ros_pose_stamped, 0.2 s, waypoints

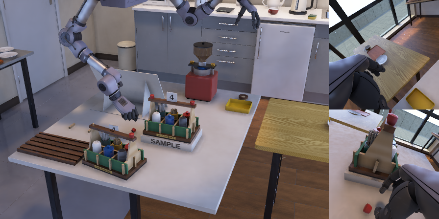R 193 -309 90, -2 25 -97, 99 -15 -6, 17, tips 15 24 124, 22 69 125, 5 44 73, -11 40 65, -27 38 59. L 573 328 478, -9 -16 -98, -98 16 7, 96, tips 15 12 123, 26 -105 124, 5 -106 125, -16 -106 122, -40 -102 103. Base. Camera 1125 -1702 966, -42 79 -44, 89 46 -1
right_pose: {position: {x: 0.1933, y: -0.3087, z: 0.0896}, orientation: {x: -0.754, y: -0.644, z: -0.074, w: 0.101}}
right_gripper: {position: 0.0168}
right_thumb: {thumb_x: 0.0150, thumb_y: 0.0245, thumb_z: 0.1236}
right_index: {index_x: 0.0224, index_y: 0.0688, index_z: 0.1249}
right_middle: {middle_x: 0.0050, middle_y: 0.0437, middle_z: 0.0730}
right_ring: {ring_x: -0.0113, ring_y: 0.0403, ring_z: 0.0649}
right_little: {little_x: -0.0271, little_y: 0.0377, little_z: 0.0586}
left_pose: {position: {x: 0.5727, y: 0.3280, z: 0.4775}, orientation: {x: 0.647, y: -0.757, z: 0.030, w: 0.086}}
left_gripper: {position: 0.0960}
left_thumb: {thumb_x: 0.0150, thumb_y: 0.0120, thumb_z: 0.1231}
left_index: {index_x: 0.0259, index_y: -0.1055, index_z: 0.1244}
left_middle: {middle_x: 0.0050, middle_y: -0.1062, middle_z: 0.1253}
left_ring: {ring_x: -0.0161, ring_y: -0.1063, ring_z: 0.1217}
left_little: {little_x: -0.0397, little_y: -0.1020, little_z: 0.1032}
base: {forward: 0.0000, left: 0.0000, turn_left: 0.000}

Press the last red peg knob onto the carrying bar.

right_pose: {position: {x: 0.1943, y: -0.3002, z: 0.0993}, orientation: {x: -0.772, y: -0.634, z: -0.028, w: 0.035}}
right_gripper: {position: 0.0211}
right_thumb: {thumb_x: 0.0149, thumb_y: 0.0212, thumb_z: 0.1240}
right_index: {index_x: 0.0225, index_y: 0.0715, index_z: 0.1252}
right_middle: {middle_x: 0.0050, middle_y: 0.0437, middle_z: 0.0741}
right_ring: {ring_x: -0.0113, ring_y: 0.0403, ring_z: 0.0659}
right_little: {little_x: -0.0271, little_y: 0.0377, little_z: 0.0590}
left_pose: {position: {x: 0.5728, y: 0.3279, z: 0.4775}, orientation: {x: 0.647, y: -0.757, z: 0.030, w: 0.086}}
base: {forward: 0.0001, left: 0.0001, turn_left: 0.000}
